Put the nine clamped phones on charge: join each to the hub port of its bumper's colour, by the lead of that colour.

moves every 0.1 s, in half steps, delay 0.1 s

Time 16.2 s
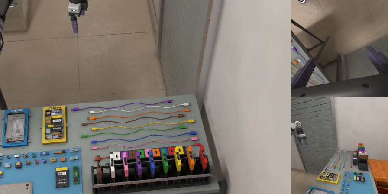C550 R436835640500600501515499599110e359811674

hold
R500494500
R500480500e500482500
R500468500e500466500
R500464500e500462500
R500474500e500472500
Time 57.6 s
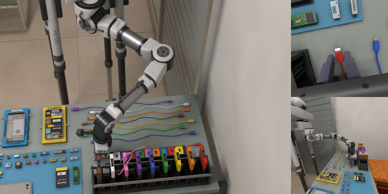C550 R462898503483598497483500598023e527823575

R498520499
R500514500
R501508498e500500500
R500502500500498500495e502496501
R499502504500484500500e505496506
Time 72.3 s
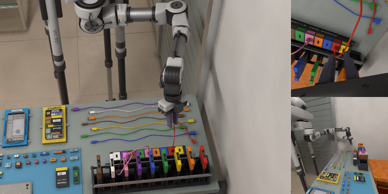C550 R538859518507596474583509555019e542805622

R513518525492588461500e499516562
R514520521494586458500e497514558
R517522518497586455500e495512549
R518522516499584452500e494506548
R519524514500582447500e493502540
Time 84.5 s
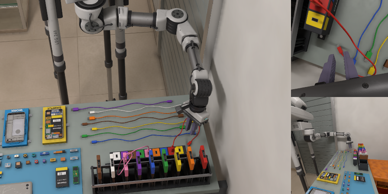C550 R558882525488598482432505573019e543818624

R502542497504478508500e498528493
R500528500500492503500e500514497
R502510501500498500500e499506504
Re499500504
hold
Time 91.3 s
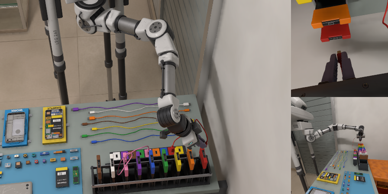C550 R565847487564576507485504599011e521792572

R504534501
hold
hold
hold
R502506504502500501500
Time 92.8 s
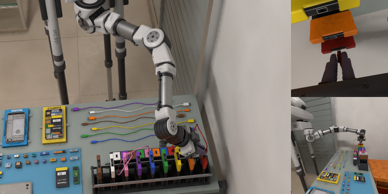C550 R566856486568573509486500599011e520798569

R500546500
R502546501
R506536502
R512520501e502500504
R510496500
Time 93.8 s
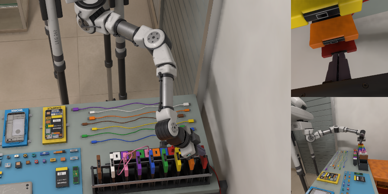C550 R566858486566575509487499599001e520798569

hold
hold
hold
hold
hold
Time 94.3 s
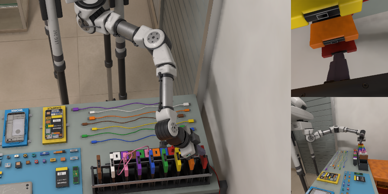C550 R566858486566575509487499599000e520798569

hold
hold
hold
hold
hold
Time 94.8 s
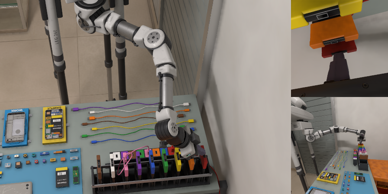C550 R566858486566575509487499599000e520798569

R498496499500500500520
R488476499
R477454500499502502500
R470452517489508512500
R469466537480514523500
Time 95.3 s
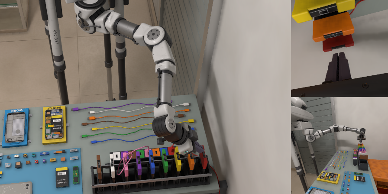C550 R562852486565576507488500599009e520795570

R475494556471520531500e560464626
R479524567466524535500
R482544567463524532500
R483554562461524531500
R491564556460524530500e537568646
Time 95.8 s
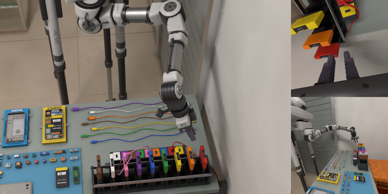C550 R557856502540588473505527596020e536790603

R501570548458524529500e525590637
R509576542458522526500e511608624
R516576532462520524500
R518574519467518520500
R518568503474514515500e489594534
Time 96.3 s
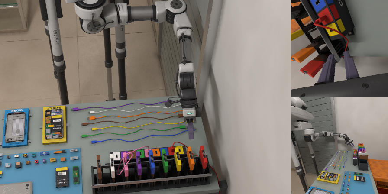C550 R559876514510578438513561578020e542815637

R511556486484508508500
R505540476
R500524483
hold
hold
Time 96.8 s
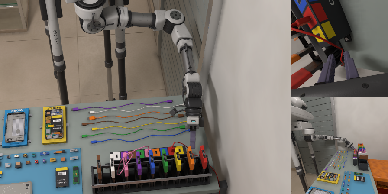C550 R561888510502572430513569571020e541831639

hold
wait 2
R502510494
R502522487
R500530480
R500530477
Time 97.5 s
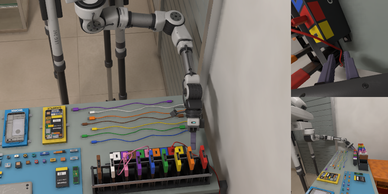C550 R561890509503572430513569571020e541832637

R503524480
R502518484
R500510493
hold
R500500500
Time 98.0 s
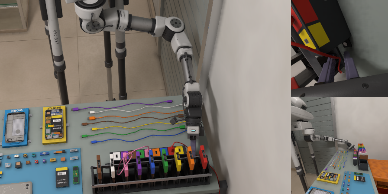C550 R561896504502572430513569571020e540836632

R500500500500500500480
hold
hold
hold
hold
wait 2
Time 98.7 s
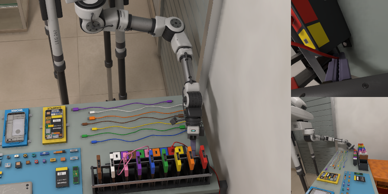C550 R561896504502572430513569571002e540836632

hold
R498498509500498500500e501490508
R493492525500496500500e501484526
R486486542500490500500e498482546
R478482556502486501500e495480556
R473478562502484501500e489486567
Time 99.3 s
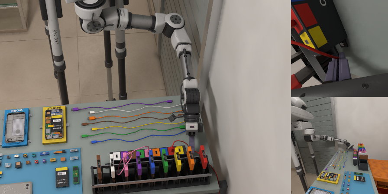C550 R560894510505572430510569572002e540833638

R469478561500482500500e485490569
R467478557500482500500
R467478550500484500500
R471480538499486502500
R475484526499488502500
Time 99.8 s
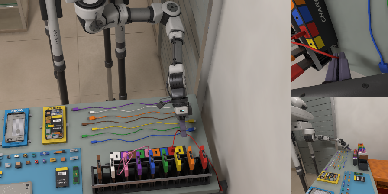C550 R552888526517572432499569573002e536832655

R484490515500492500500
R494496508
hold
hold
hold
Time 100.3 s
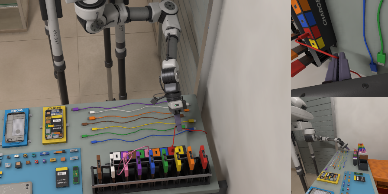C550 R548886530521571433494569572002e534835659

hold
hold
hold
hold
hold
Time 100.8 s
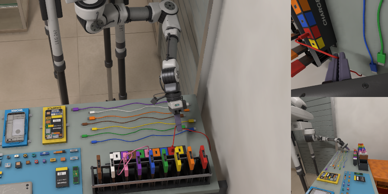C550 R548886530521571433494569572002e534835659

hold
hold
hold
hold
hold
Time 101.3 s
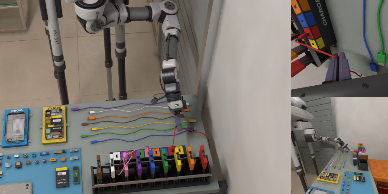C550 R548886530521571433494569572002e534834659

hold
hold
hold
hold
hold
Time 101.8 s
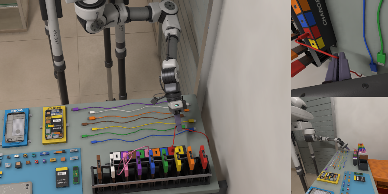C550 R548886530521571433494569572002e534834659

hold
hold
hold
hold
hold
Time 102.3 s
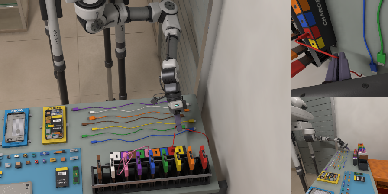C550 R548886530521571433494569572002e534834659

R499500502500500500524
hold
R500500500
R500500500
hold
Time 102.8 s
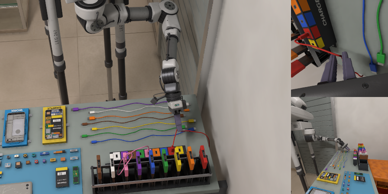C550 R548886530521571433494569572020e534835659

hold
R498496503
R497488510
R496478519e497476518
R491466528
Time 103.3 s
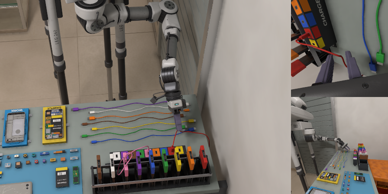C550 R548885531520571433494569572026e534834660

R490454530
R493444525
R496442515507510490500e503434510
R502448504522528471500
R509462494534542455500
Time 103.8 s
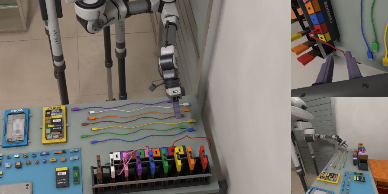C550 R546872537521572434498568573026e533822666

R515480486541554449500
R517496480545560447500e517402425
R517502480547564448500e510410420
R516502482547566451500
R516500485548566453500e507462435
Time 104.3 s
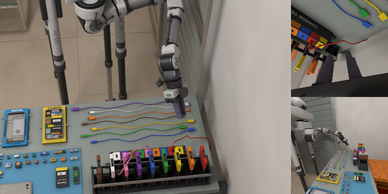C550 R550867534528583451561524576026e537795650

R518500486550568457500e509488442
R520502487552570461500e508498446
R518502489552572464500e505496446
R517502490553572467500e506500449
R517502490553572470500e501490446
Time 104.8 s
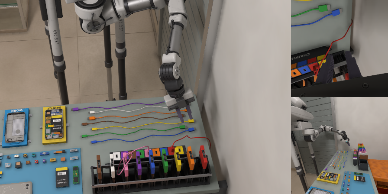C550 R554866530537588471593467519026e538790634

R517502490553572473500e503504450
R517502490555572477500e501506448
R517504490557574481500
R517502490558574483500e497502450
R517502490558572486500e497508450
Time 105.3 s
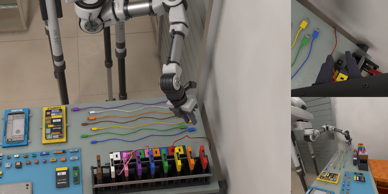C550 R559867527545589490568458440026e538789620

R516508492556566489500
R513512492550558493500
R509520494541546496500
R507532498525528497500
R503532500511512498500
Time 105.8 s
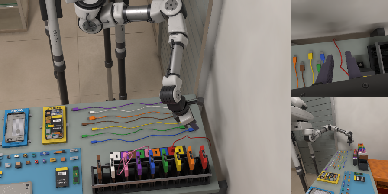C550 R563870525552585505518495402026e537790607

R501518498503504500500
hold
hold
R511512506499496502496
R523528510500490503500e504516495
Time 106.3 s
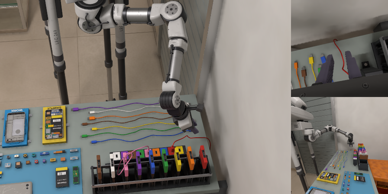C550 R563874524553585507512500401026e537793605

R530544513500484503500e504524491
R532554514499482502500
R532560514499480502500
R529562515500480503500
R524558511500484503500
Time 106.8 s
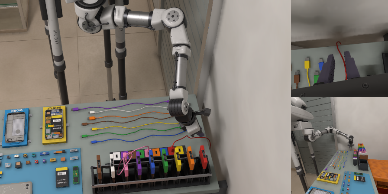C550 R571886528549586513526500404022e539801603

R517550508499488502500
R511538506e500522493
R508528503500498500500e499512492
R503516502500498500500
hold
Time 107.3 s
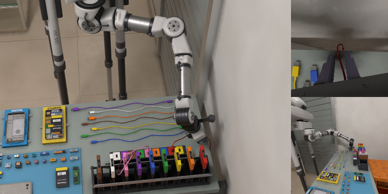C550 R576898530547587518535500407022e539809601

hold
R500498500500500500478
hold
hold
hold
hold
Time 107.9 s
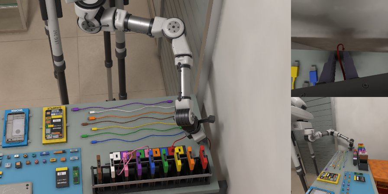C550 R576899530547587518536500407011e539810600

hold
R498498499
R493486492500504500500
R486472485500510500500
R478458479500512500500
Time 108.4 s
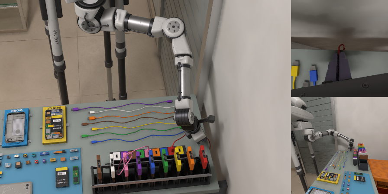C550 R575898529547587518535500406002e539809600

R471452475500514500500
R462450474500516500500
R455452476500516500500e492460497
R448454479500514500500
R442458481500514500500
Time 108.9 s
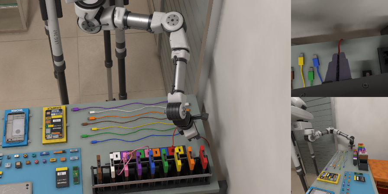C550 R566885523549586511522500402002e538801600

R437466487500514500500
R433472492500512500500
R431478498500512500500e494476498
R429484501502512501500e492476497
R428490506502510501500e494482495
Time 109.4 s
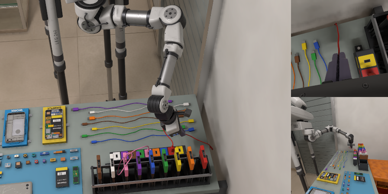C550 R549876520550586504509500400002e536793600

R430496507500508500500e495486496
R428500509499508502500
R427504510502508501500
R429506511502508501500
R432510511500506500500
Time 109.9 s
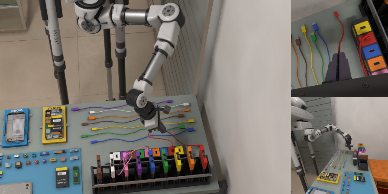C550 R529875522550587500500500400002e534790598

R440512510500504500500e491500476
R447512507500504500500
R458510506500504500500
R469508504
R482506504
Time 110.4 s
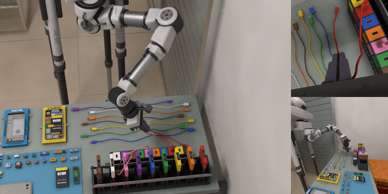C550 R513878525550586498496500400002e533791593

hold
hold
hold
hold
R501512508501506506500
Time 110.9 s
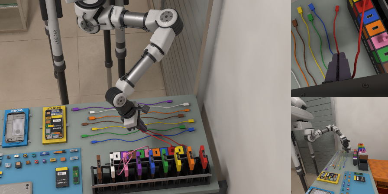C550 R511879525550586498496500400002e532791592

R506524515500510510532
R511524516500510513500
R509518512499510514500
R505510506500506510500
R503502502501502506500
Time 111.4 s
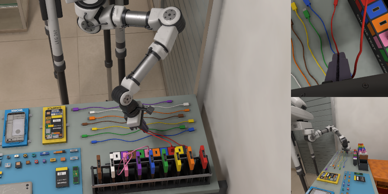C550 R513884528542591495489500401006e536794599

R507496500502500511500
R510490503502500521500
R515476504501504516500e505488536
R516458502500508503500e498470526
R514442501500510493500e498470523
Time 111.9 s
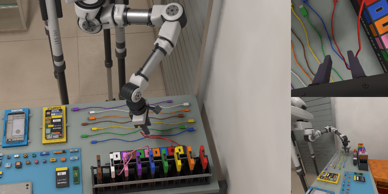C550 R515882529531595496487500401034e538794606

R517432500498510486500e500484523
R524426498496508479500e500488520
R529428495495508474500e501494516
R526446495495510476500e499492512
R524468495496508482500
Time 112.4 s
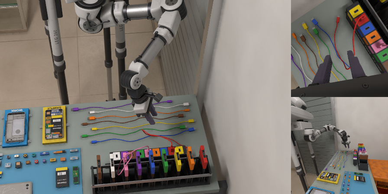C550 R521863528544589490478500402034e537789611

R514484498498504489500
hold
hold
hold
R506480505497504498485e508510523
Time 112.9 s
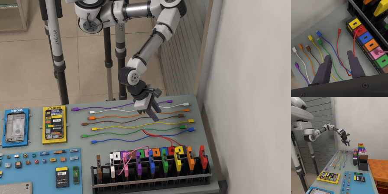C550 R524859528551585487475500403034e537787612

R514466511494512498500e511520546
R536496522489522494500e514530578
R555540527484530488500
R566566512483530482500
R568578493486528479500
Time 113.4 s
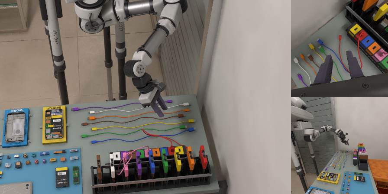C550 R531859532552581473460495408023e540793628

R561586473488522476500
R550588460491518476500
R534584458494512478500
R522574464497508480500
R511562478497504488500
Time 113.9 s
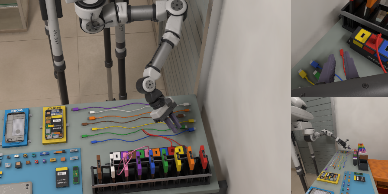C550 R546881525561566455442498419019e542810630

R503548492
R500526497
R498508499
R500502500
hold
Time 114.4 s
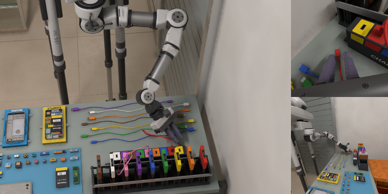C550 R548892522563561453440500420019e543818626

hold
hold
R516508492
R531516486501498498500
R534526485501496498500
R528532486
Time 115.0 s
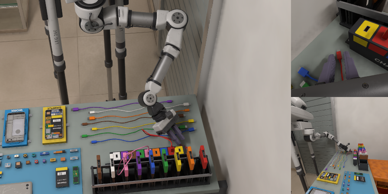C550 R551894521564561454441500419019e543819624

R516530492
R507522498
R501512498
hold
hold
